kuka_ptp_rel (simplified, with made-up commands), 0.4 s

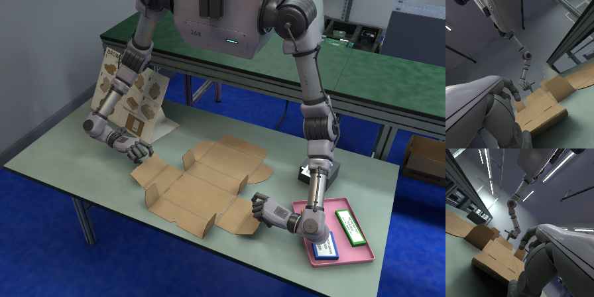R joints -16 28 66 114 -93 -127, 178 -247 66, 6 72 -69, 6 69 72, 39, tips 15 6 110, 24 76 109, 5 43 74, -11 40 66, -27 38 59. L joints -2 23 57 101 -104 -124, 226 232 67, -8 -72 -69, 7 69 -72, 38, tips 16 -7 110, 24 -76 110, 5 -43 74, -11 -40 66, -27 -38 59. Torso joints 657. Base. Camera 1083 508 1112, -69 -33 -65, -44 90 1

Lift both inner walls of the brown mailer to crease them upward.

R: PTP_REL {A1 0.01, A2 -0.02, A3 -0.06, A4 -0.02, A5 -0.02, A6 -0.03}
R: GRIP(28.1)
R: SET_thumb({thumb_x 0.2, thumb_y 8.5, thumb_z -1.8})
L: PTP_REL {A1 0.02, A2 -0.01, A3 -0.07, A4 -0.02, A5 -0.01, A6 -0.05}
L: GRIP(27.9)
L: SET_thumb({thumb_x -0.2, thumb_y -7.0, thumb_z -1.5})
